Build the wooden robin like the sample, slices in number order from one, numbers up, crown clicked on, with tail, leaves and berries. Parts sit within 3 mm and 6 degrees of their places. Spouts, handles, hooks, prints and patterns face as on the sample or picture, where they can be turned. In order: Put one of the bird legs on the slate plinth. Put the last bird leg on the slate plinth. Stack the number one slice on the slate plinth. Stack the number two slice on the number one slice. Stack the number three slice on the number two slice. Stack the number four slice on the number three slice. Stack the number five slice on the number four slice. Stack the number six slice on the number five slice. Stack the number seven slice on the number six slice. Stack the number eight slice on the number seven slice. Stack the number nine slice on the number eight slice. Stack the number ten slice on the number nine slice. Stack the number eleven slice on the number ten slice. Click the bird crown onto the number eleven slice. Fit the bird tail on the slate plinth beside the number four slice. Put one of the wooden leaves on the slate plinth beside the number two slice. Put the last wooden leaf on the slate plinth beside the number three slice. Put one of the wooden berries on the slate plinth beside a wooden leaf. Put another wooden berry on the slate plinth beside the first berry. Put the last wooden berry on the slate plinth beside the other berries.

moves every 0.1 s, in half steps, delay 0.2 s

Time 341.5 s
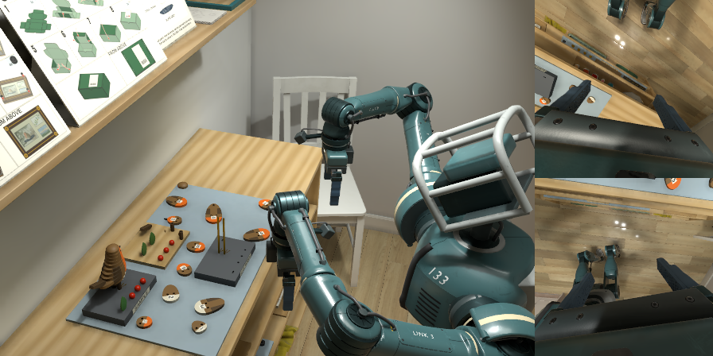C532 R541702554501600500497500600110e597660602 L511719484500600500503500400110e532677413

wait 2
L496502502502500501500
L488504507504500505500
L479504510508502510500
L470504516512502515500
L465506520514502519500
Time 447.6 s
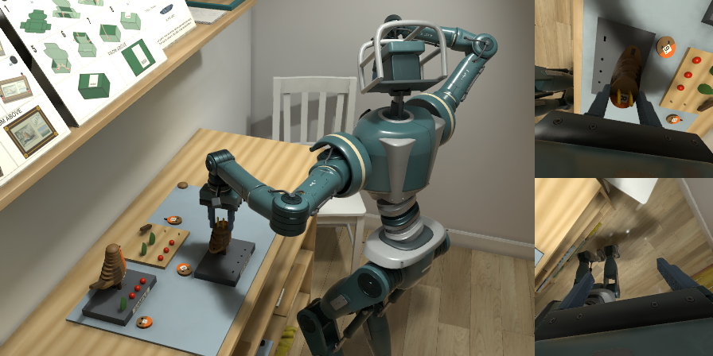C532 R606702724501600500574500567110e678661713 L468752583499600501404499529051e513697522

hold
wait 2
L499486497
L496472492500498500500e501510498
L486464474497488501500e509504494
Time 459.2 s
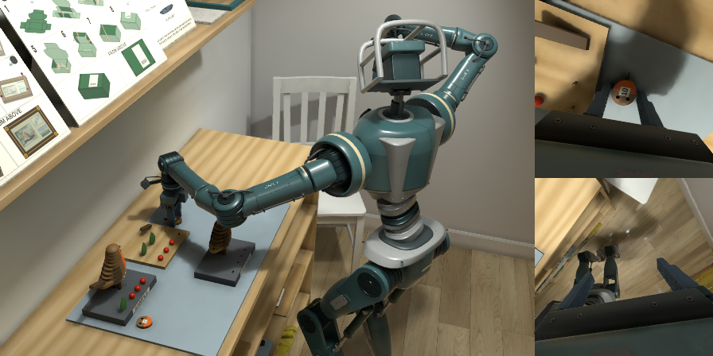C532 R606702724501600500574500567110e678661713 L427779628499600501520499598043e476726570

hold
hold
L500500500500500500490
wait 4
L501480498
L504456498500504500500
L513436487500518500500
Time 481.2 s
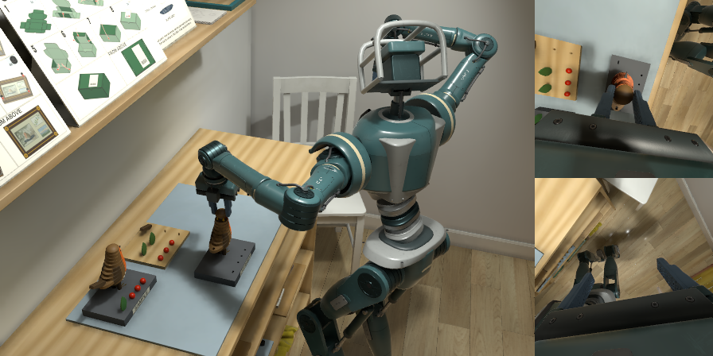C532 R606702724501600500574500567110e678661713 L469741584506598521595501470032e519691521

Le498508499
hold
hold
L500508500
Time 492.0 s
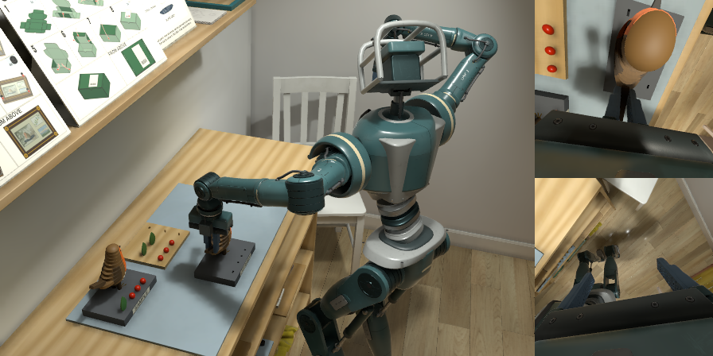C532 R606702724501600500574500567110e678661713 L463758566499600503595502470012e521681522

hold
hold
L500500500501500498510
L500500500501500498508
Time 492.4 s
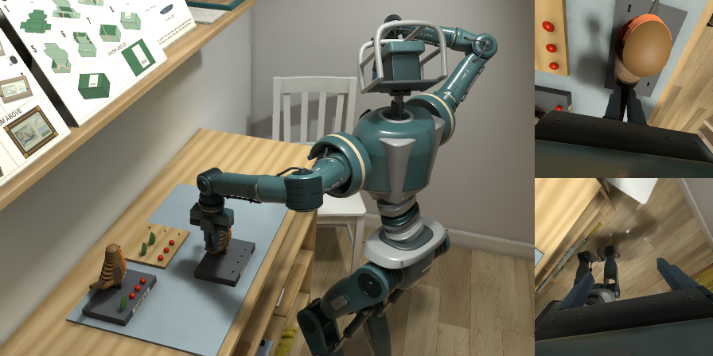C532 R606701724501600500574500567110e678661713 L463757566497600499595502470012e521681523

hold
hold
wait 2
L500476500
L498452503497500501500e507500497
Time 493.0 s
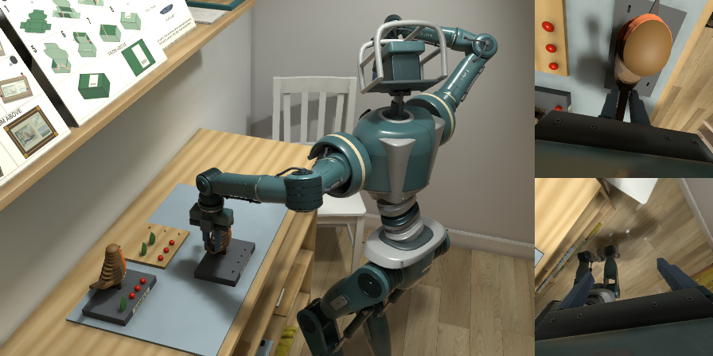C532 R606702724501600500574500567110e678661713 L463757566498600499595502470020e521681523

L481430511493500503500
L458418523488500504500
L439416534482500505500
L430428540479500506500
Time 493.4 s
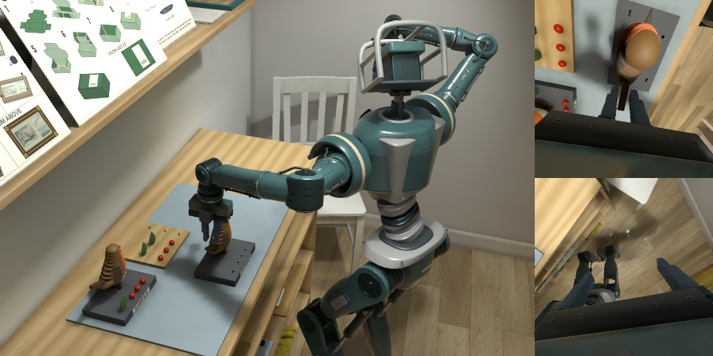C532 R606701724500600500574500567110e678661713 L461748567497600497595502470020e521681523

L434454538482500505500
L445480533488498504500
L466504518e463512523
L486516507e488496511
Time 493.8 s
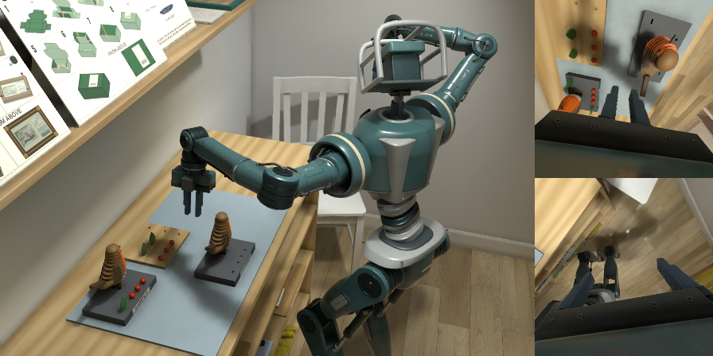C532 R606702724501600500574500567110e678661713 L448733575493599484595502469020e504684530

L497512501e501490503
hold
hold
L500502500
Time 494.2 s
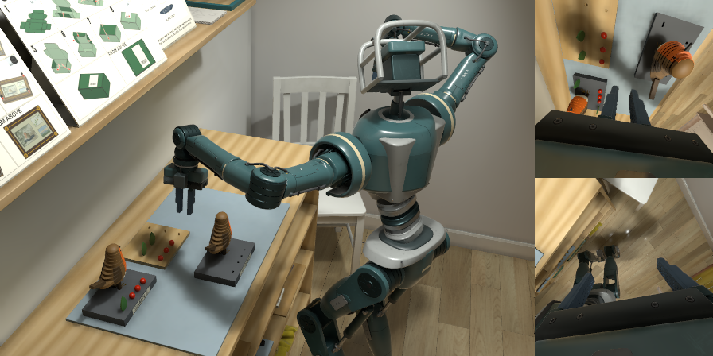C532 R606702724500600500574500567110e678661713 L444734577493598482595502470020e500686534

hold
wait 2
L498500506500502500500 B500500501
L497500515 B500501505
L495500526500504500500 B499501510
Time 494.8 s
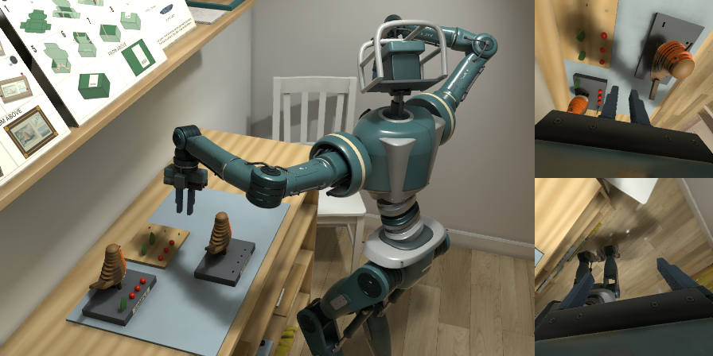C532 R606702724501600500574500567110e678661713 L444735577492598482595502470020e499686534

L493500536500506500500 B499502515
L492500541500508500500 B499502517
L492502541500508500500 B499503518
L492502538500506500500 B499503516
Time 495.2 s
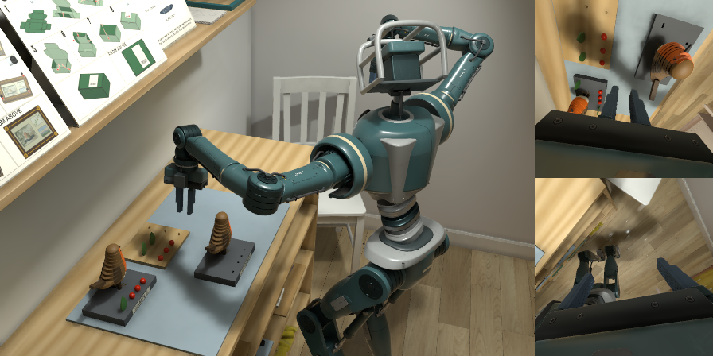C532 R601702724500600500571500570110e674661715 L444734578492598482595502469020e497692532

L494500530500504500500 B500502512
L498500518 B500501507
hold
hold
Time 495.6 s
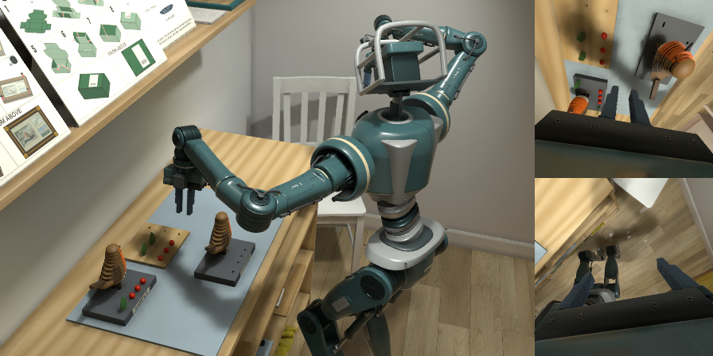C532 R597701723501600500569500573110e671661717 L443735577492598482595502470020e494701532

hold
hold
L492506504500500500495
L483514511497500501500e481538518
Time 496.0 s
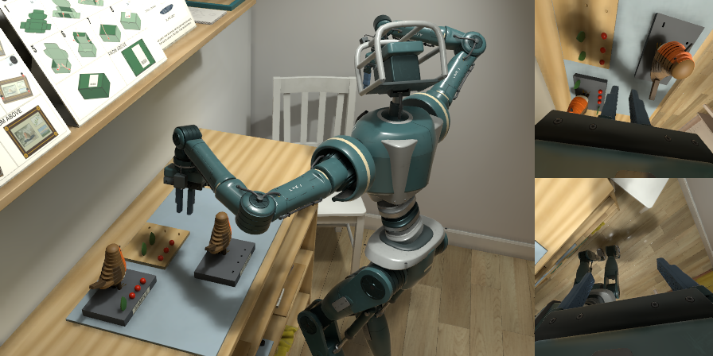C532 R597702723501600500569500573110e670661717 L443735577492598482595502470020e493703532

Re502500501 L478518514e479530524
L467526521492500502500e473520530
L453534527487500506500e466524544
L441546535482500505500e459530562
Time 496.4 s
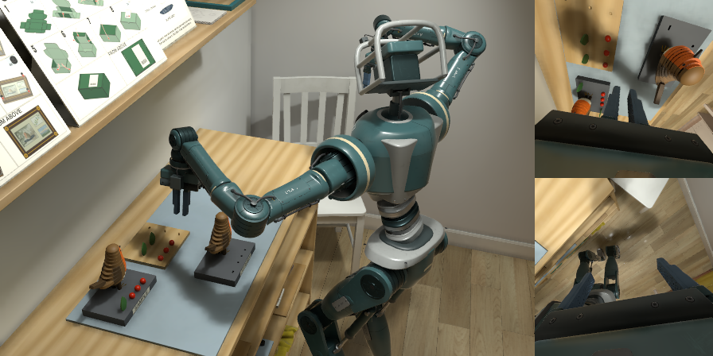C532 R597702723501600500569500573110e670661717 L439738580492597479596501470015e489709537

L429556542479500506500e455536578
L426562542478502507500
L431564538478502507500
L443558532481500507500
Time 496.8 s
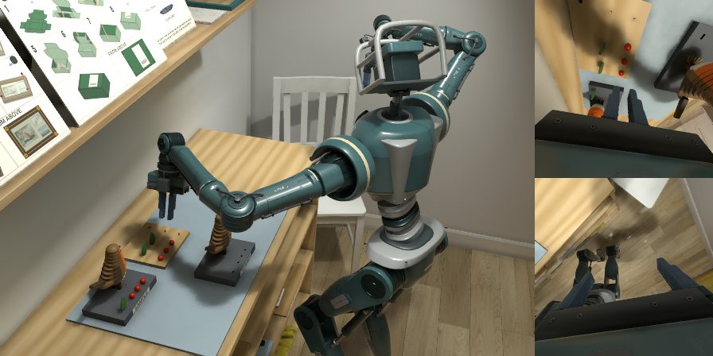C532 R597702723501600500569500573110e670661717 L426748587489594467596501470015e482714549

L458550523488500507500
L474542514493500503500
L488532507
L496522502
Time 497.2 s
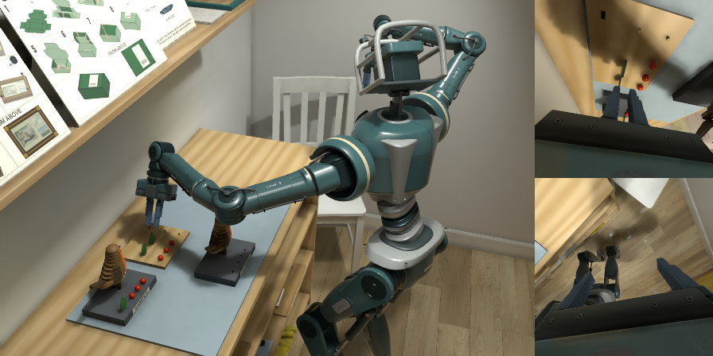C532 R597702723501600500569500573110e670661717 L415760594486589456596501470015e476720566

hold
hold
hold
hold
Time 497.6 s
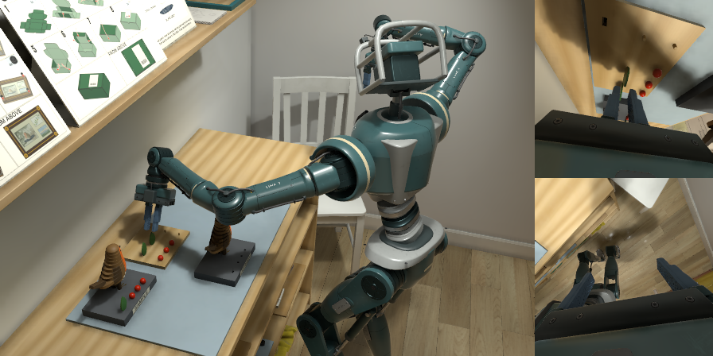C532 R597702723501600500569500573110e670661717 L414763594486589456595501470015e476721566

hold
L500516500501500503500
L500530500
L500538500
L500536500
L500530500
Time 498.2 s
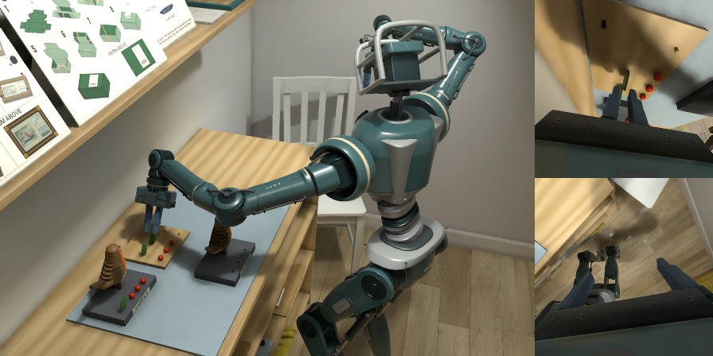C532 R597702723501600500569500573110e670661717 L414767594485589456595502470015e476723566

L500520500
L500510500
hold
hold
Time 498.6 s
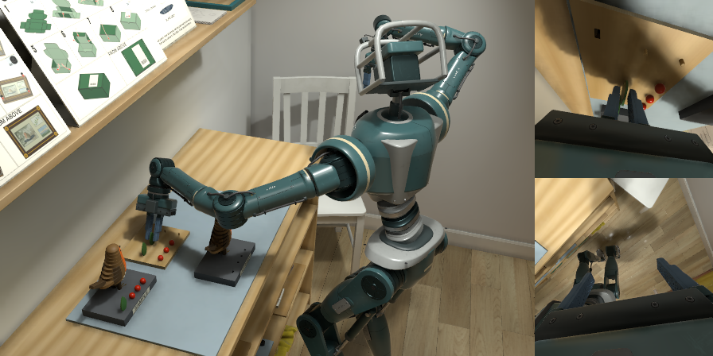C532 R597702723501600500569500573110e670661717 L414772594485589456595502470015e477725566

hold
L500500500500502500485
hold
hold
hold
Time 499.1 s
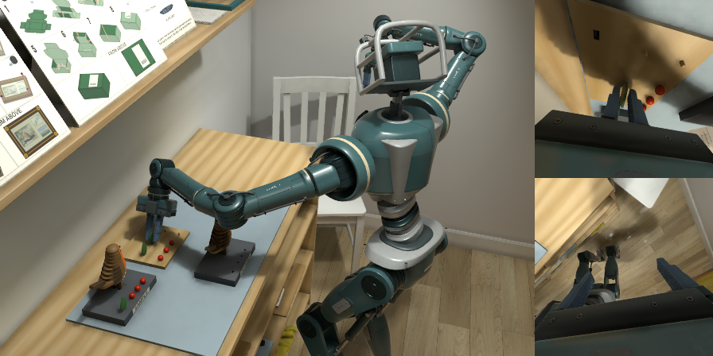C532 R597702723501600500569500573110e670661717 L414773594484589456595502470014e477725566

hold
hold
L500488500
L503474499
L514462500
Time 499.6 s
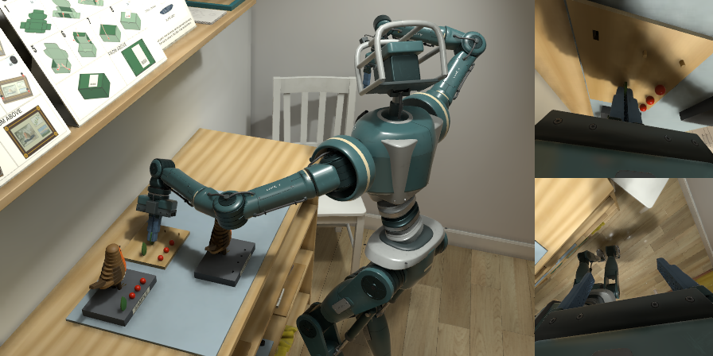C532 R597702723501600500569500573110e670661717 L414773594484589456595502469003e477725566

L532458502499500504500
L560458504498500511500
L586462504494498516500
L604468507495500518500
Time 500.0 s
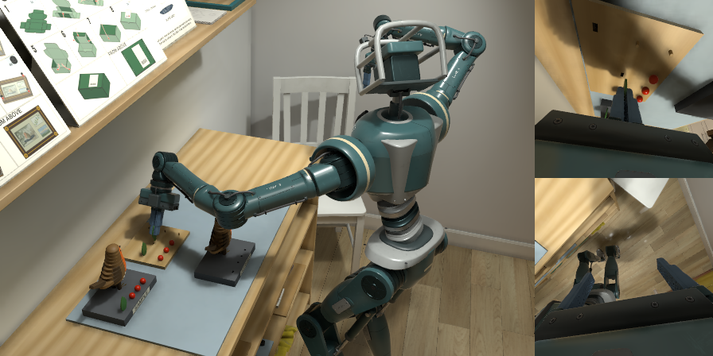C532 R597702723501600500569500573110e670661717 L418766594483588456595503469003e477722562

L608474507494500520500e515464452
L600484504493500517500e508452467
L587492503494500513500e502452482
L582500504495500511500e497452493
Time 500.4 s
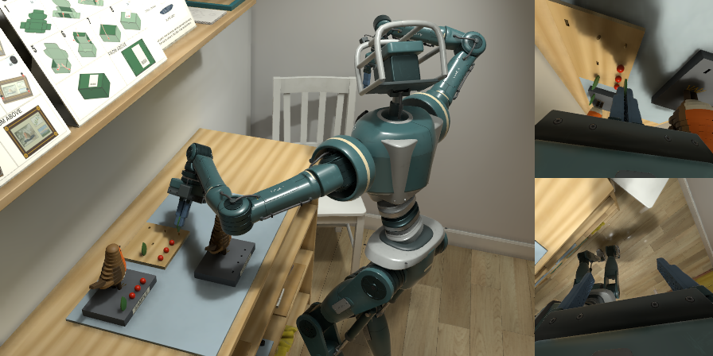C532 R597702723501600500569500573110e670661717 L441758596469583453593517468003e481715550

L588506505496500514500e493454507
Re502498501 L590514505494500516500e489458519
Re502502501 L573526503495502511500e487474527
L548536501497500505500e490494522
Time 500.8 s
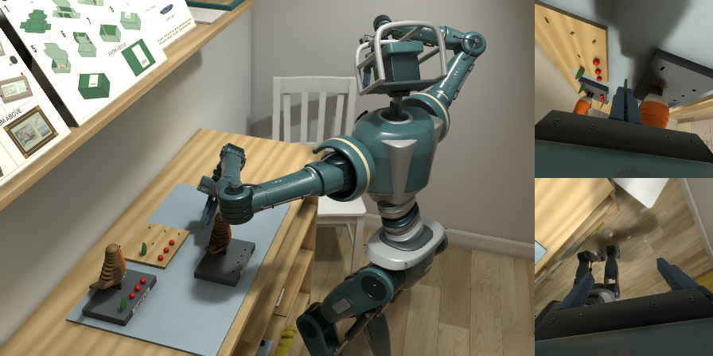C532 R597701723501600500569500573110e670661717 L457758596462578450591524467003e481708549

L526534501
L509526501500500500500
L502514501
hold
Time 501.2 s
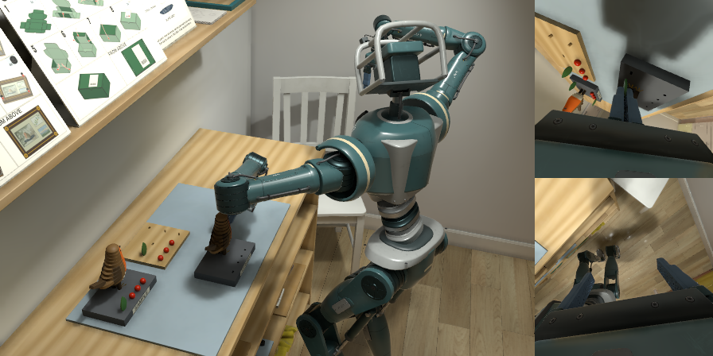C532 R597702723501600500569500573110e670661717 L469765597457574449590528466003e478705554

L500500500
hold
hold
L498506499
L497510501
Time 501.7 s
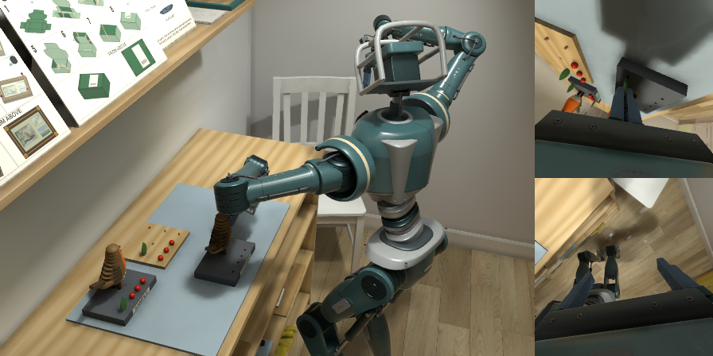C532 R597702723501600500569500573110e670661717 L469767597457575449590528466003e478706554

L499510502
L502506501
L504502501
L505502503
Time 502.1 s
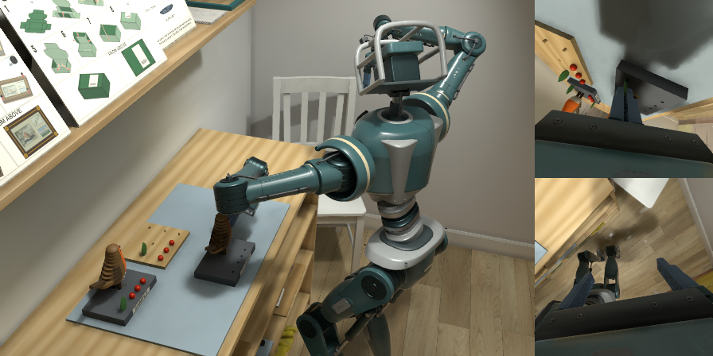C532 R597702723501600500569500573110e670661717 L469768597457575449590528466003e478706555

L505502503502498494500
L502500504503498488500
L499502502508498477500
L497504501511498466500
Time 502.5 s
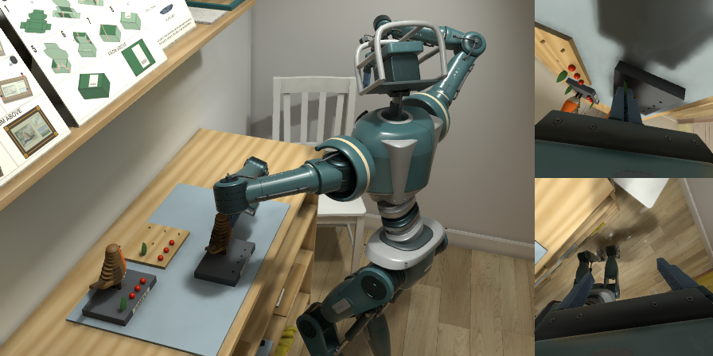C532 R597702723501600500569500573110e670661717 L469768597461576449591525467003e478706555

L494506498514498461500
L492508497513498463500
L494512498508500477500
L497512498
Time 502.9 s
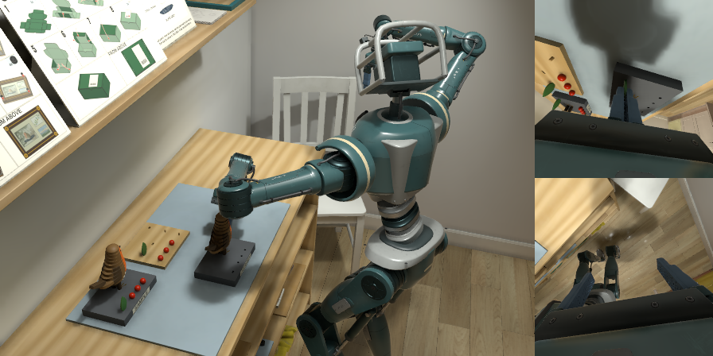C532 R597702723501600500569500573110e670661717 L468769597482587455595504470003e481705549

L498510499501500498500
hold
hold
hold
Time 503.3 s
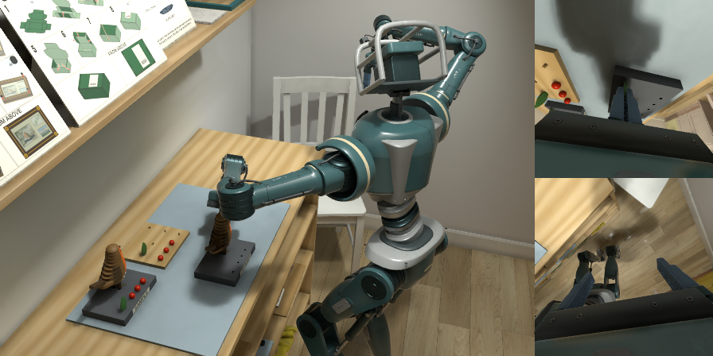C532 R597702723500600500569500573110e670661717 L467770597485589456595501470003e481705548

L499510497
L498516496
L498520496
hold
L497522493
L499520494
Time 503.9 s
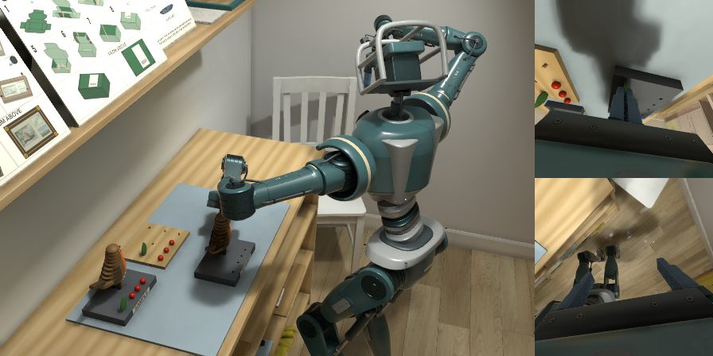C532 R597702723500600500569500573110e670661717 L467770597485589456595502470003e481705548

L498512496
L498504499
L498502499
hold
hold
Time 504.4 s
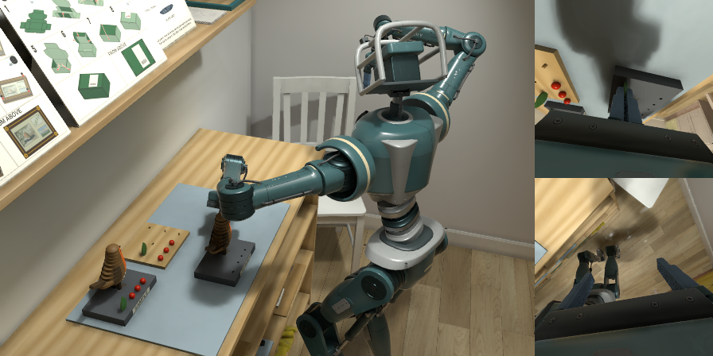C532 R597702723501600500569500573110e670661717 L467770597485589456595501470003e481706548

L498502499500500500510
hold
hold
hold
hold
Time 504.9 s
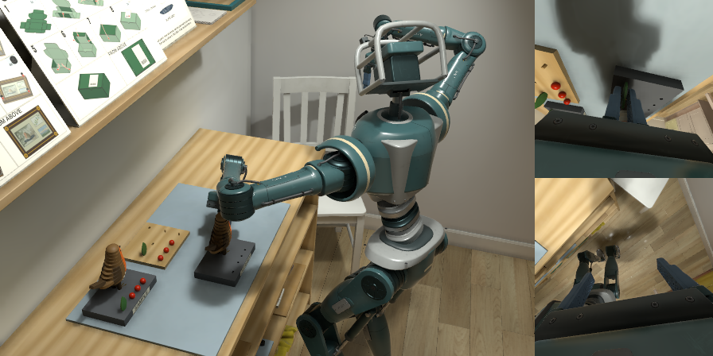C532 R597701723501600500569500573110e670661717 L467771597485589456595501470013e482706548

hold
L500478500
L500450500500500500503
L500420500
L498404499
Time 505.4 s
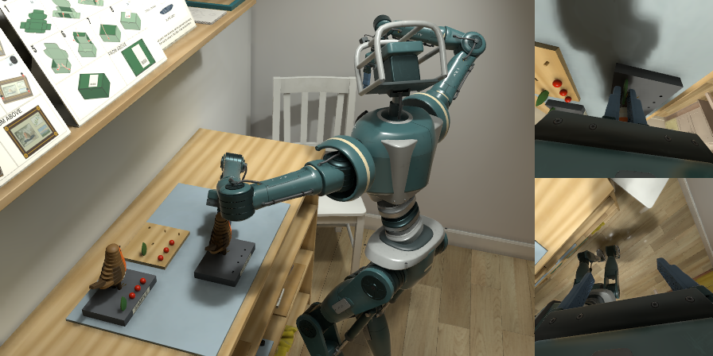C532 R597702723501600500569500573110e670661717 L467767597485589456595501470013e482705548

L485408497503500499500e507476493
L465426491507500497500e512470486
L433452482515500496500
L406478476522500493500
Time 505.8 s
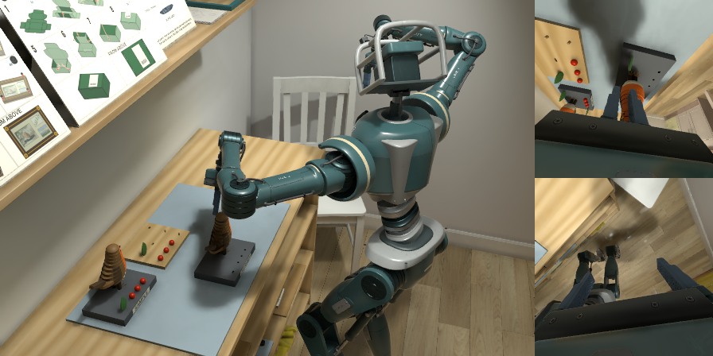C532 R597702723501600500569500573110e670661717 L465749596485590458595501470016e483702545

L391502473527500492500
L385518474528500490500
L385530474529500493500
L388538473529500493500
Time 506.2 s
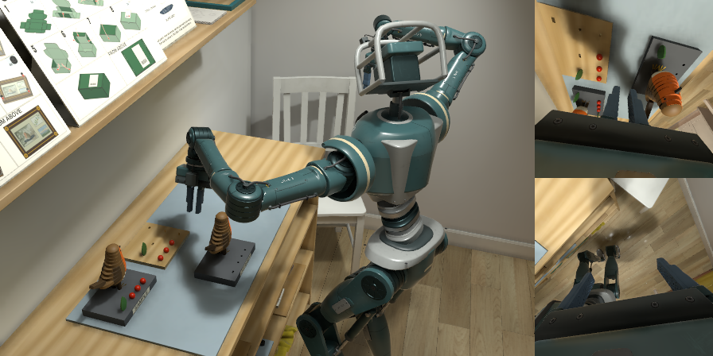C532 R597701723501600500569500573110e670661717 L442746590492597476595501470016e486701541

L392544474526500493500
L402546478525500495500
L420546483518500498500
L442542486511500498500
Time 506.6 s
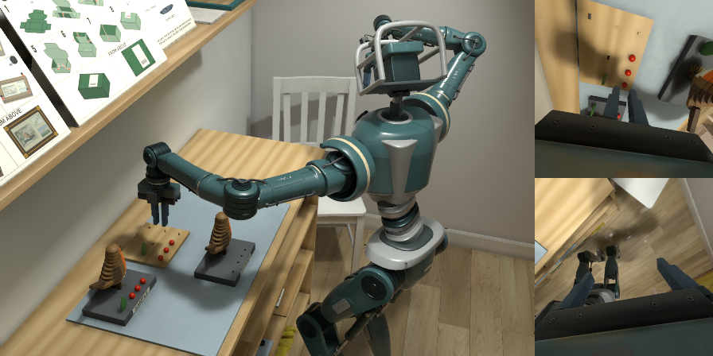C532 R597701723500600500569500573110e670661717 L422753585497600494596501470016e484701544

L467536492
L487528498
hold
L500506500
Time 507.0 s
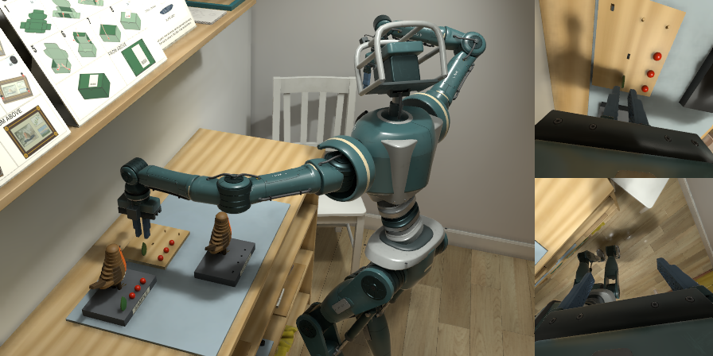C532 R597702723501600500569500573110e670661717 L411761583499600501596501471016e480702552

hold
hold
hold
L500516500e502496501
L500532500502500501500
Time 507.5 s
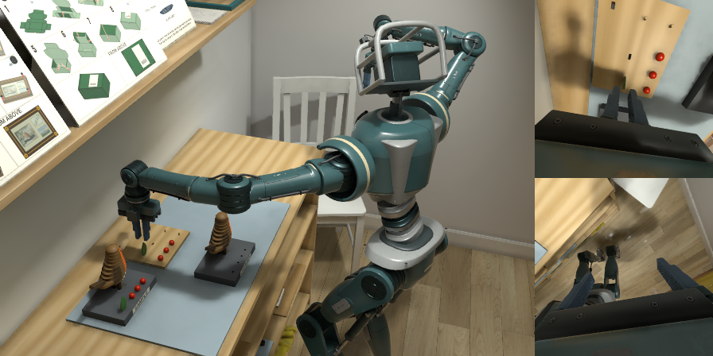C532 R597702723501600500569500573110e670661717 L411762583499600501596501471016e480703552

L500538500
L500536500
L500528500
L500520500
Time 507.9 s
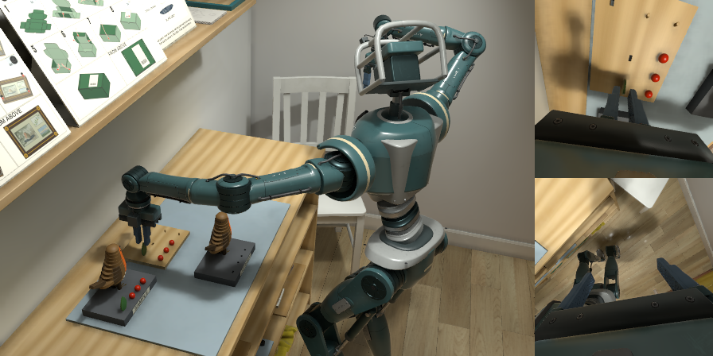C532 R597702723501600500569500573110e670661717 L411767583499600501596502471016e480703552

L500510500
hold
hold
L500500500500500500484
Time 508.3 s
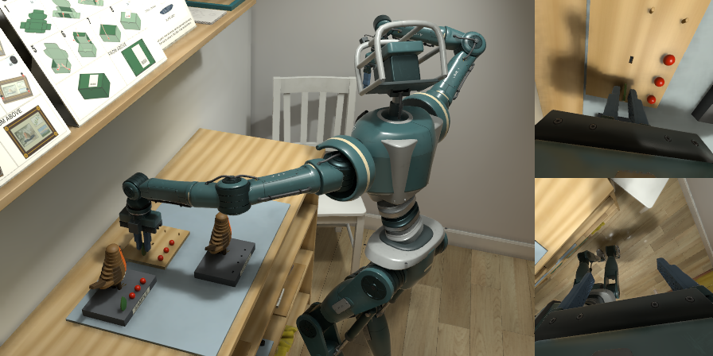C532 R597702723501600500569500573110e670661717 L411772583498600502596502471016e479704552

hold
hold
hold
hold
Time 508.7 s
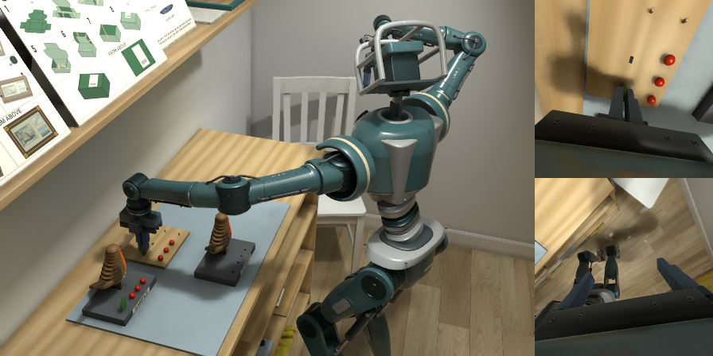C532 R597702723501600500569500573110e670661717 L411772583498600502596502471004e479704552

hold
L500486500
L503472499
L515456496
L532446488502500501500
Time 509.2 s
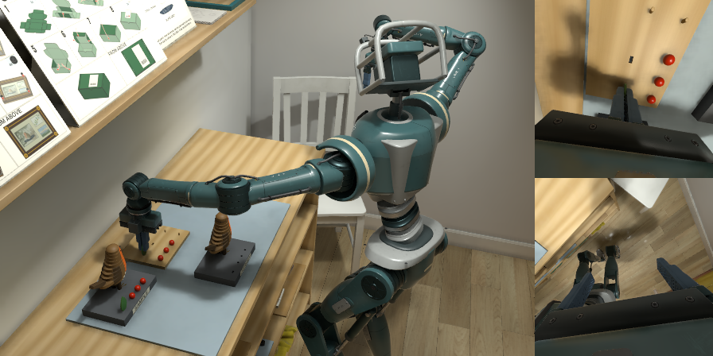C532 R597702723501600500569500573110e670661717 L411771583498600502596502471003e479704552

L559434479505500503500
L581426472508500506500
L596426468512500508500
L601432467513500506500
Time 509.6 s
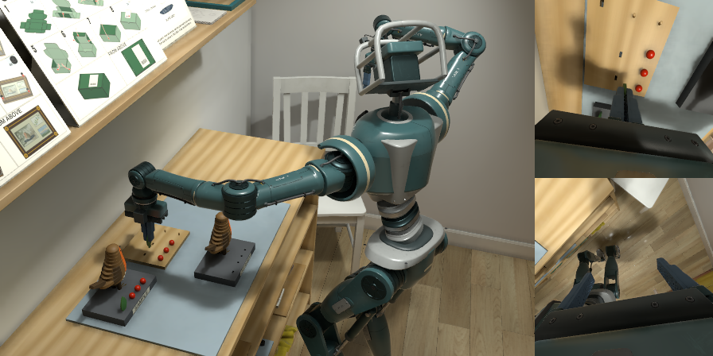C532 R597702723501600499569500573110e670661717 L420757580496600504595505471003e489704537

L605442464513500506500e585546429
L609450462512500508500
L615464461512500508500
L618480461513498506500e615526447
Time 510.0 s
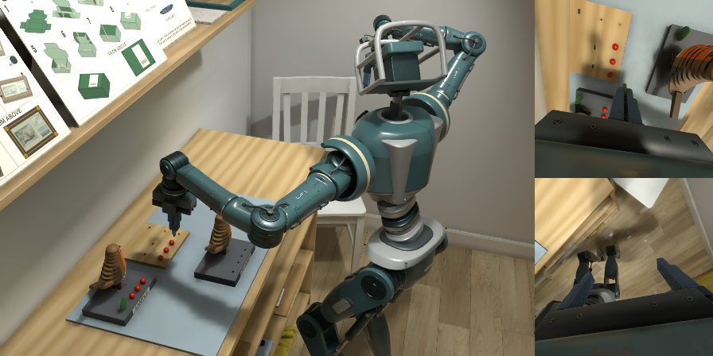C532 R597702723501600499569500573110e670661717 L439745573490599512595513471003e503710524

L615506461513498506500e633520452
L609532462510500507500e642536467
L587566471510500507500e634548486
L561592481511498505500e623548500
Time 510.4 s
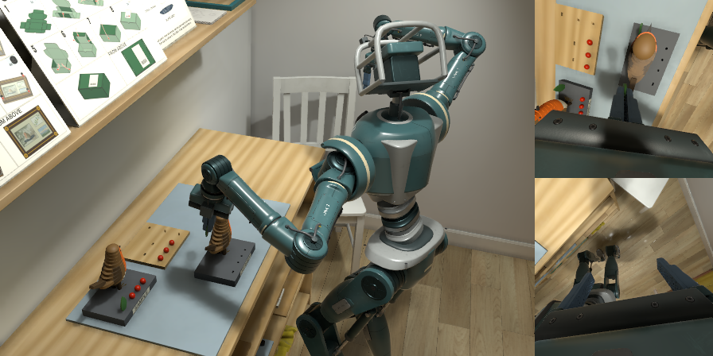C532 R597702723501600499569500573110e670661717 L463741565483596520594522474003e527718512

L535592490509498504500e588538508
L517576497e552524508
L506554499e526514505
L501532498
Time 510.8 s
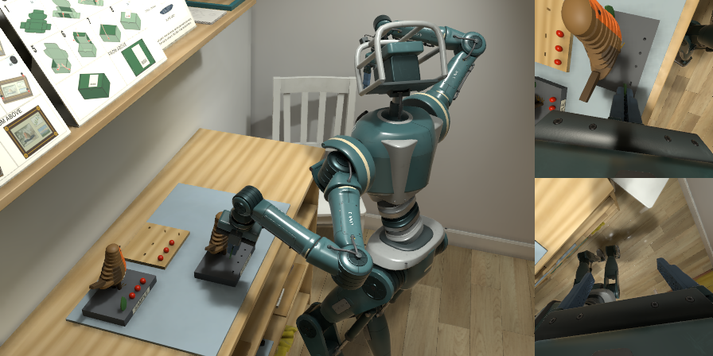C532 R597702723501600500569500573110e670661717 L478759560478594527593529477003e555728512

L501516498
hold
L500500500
hold
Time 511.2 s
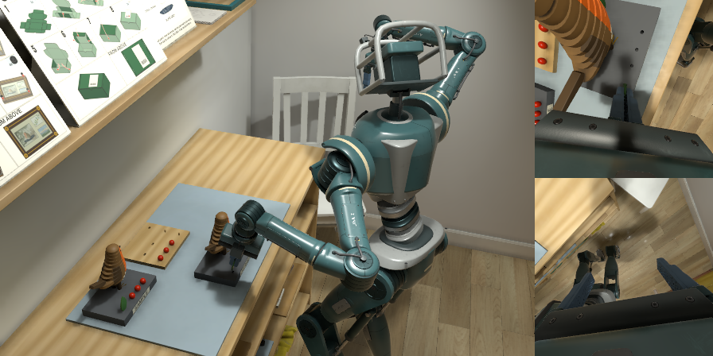C532 R597702723501600500569500573110e670661717 L478766560478594527593528477003e556729512

hold
L498506499500502500500
L499510497e505488496
L501508498e507478493
L501504498e504478493
